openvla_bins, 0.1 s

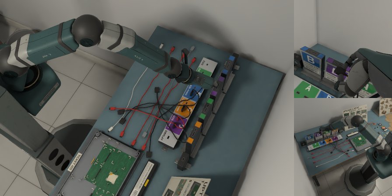R 251 -66 1419, 26 6 96, 87 41 -26, 10, tips 18 29 107, 18 63 108, 7 45 62. Base. Camera 1431, -7 -44 -89

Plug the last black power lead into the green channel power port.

142 120 128 127 127 126 0 128 128 128 128 128 128 128 128 128 128 128 128
